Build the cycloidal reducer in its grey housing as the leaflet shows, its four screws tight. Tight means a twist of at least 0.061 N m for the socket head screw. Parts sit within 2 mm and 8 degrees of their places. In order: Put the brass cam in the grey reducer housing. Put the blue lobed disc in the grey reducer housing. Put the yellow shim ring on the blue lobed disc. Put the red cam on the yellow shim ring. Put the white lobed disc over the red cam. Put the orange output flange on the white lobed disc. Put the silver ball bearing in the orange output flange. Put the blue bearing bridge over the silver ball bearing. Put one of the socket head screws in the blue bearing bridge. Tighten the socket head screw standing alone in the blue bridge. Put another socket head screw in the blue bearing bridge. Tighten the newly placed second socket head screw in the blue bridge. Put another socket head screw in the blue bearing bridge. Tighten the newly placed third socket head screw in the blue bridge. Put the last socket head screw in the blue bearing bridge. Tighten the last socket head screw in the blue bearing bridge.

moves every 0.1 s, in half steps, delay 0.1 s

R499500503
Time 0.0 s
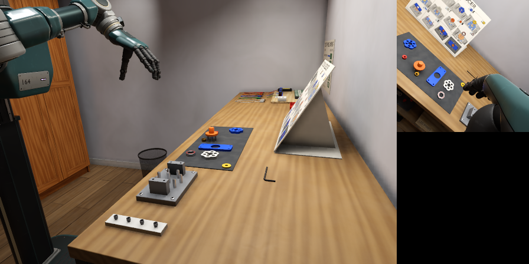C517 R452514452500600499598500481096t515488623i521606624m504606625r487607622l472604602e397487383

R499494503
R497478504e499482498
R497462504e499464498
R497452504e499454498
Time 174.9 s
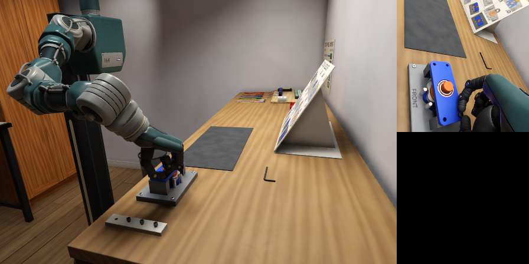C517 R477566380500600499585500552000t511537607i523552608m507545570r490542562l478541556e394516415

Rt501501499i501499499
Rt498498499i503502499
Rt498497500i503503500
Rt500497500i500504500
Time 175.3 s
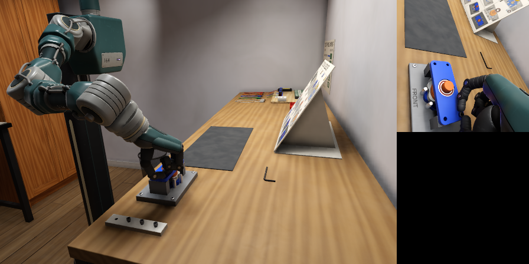C517 R477566380500600499585500552000t510537606i525553607m507545570r490542562l478541556e394516415

Rt504498500i496504500
Rt506498500i494503500
Rt501500500i500501500
Rt499500500i501500500m500500501r500500501l500499501
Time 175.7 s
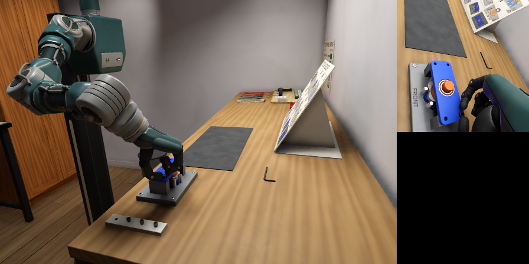C517 R477566380500600499585500552003t514534606i521558608m507545570r490542562l478541556e394516415

Rt502499500i498503500m500499503r500500502l500500501
Rt504499500i495503500m500499504l501500501
Rt504503501i497497500r500498503l501499503
Rt502504501i499495500
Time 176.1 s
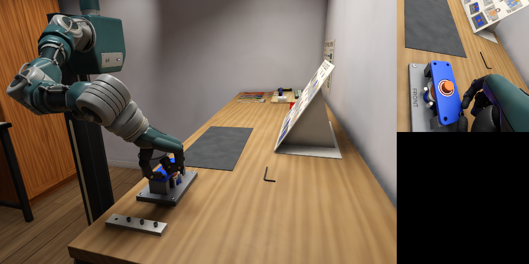C517 R477566380500600499585500552004t516533606i519560608m507544574r490542564l478540558e394516415

Rt501504500i500495500
Rt500498500i500495500
Ri500499500
Rt500501498i500498498m500500499r500501499l501500499
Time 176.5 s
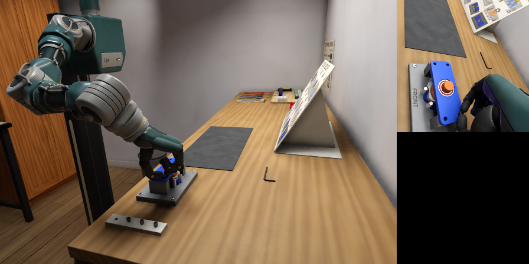C517 R477566380500600499585500552000t517535607i519554608m507544574r490540566l478539560e394516415

Rt500504498i500498498m500500497r500500497l501500497
Rt501505498i501497498
Rm500500497r500500497l500500497
Ri501496498m500500497r500500497
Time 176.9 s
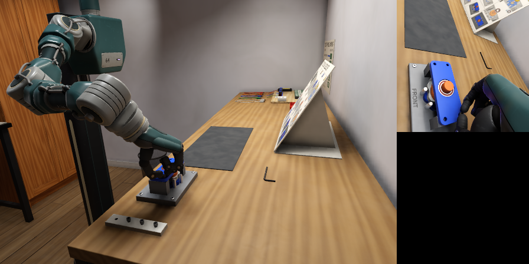C517 R477566380500600499585500552000t518536606i519554607m507544572r490540563l479539557e394516415

Rm500500497r500500497l501500498
Rm500500497r500500497l501501498
R497500504m500500497r500500497l500501498
hold
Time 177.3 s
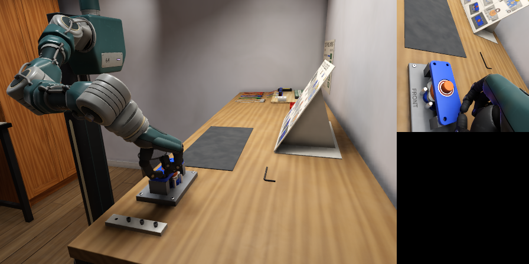C517 R477566380500600499585500552000t518536606i519554607m507544568r490540560l479540554e394516415

Rm500500497r500501498l500500498
hold
hold
Rm500501498r499501499l500501499
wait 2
Rt501504498m500500501r500500501l500500501
